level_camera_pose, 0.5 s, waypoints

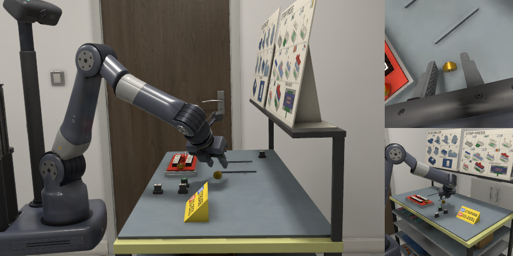R 67 281 1136, 35 70 63, 88 0 -48, 38. Base. Camera 342, -1 15 99, 100 4 0
R517570534535570563588500452038 B500500500

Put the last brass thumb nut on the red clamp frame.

R516579535533571561588500452038
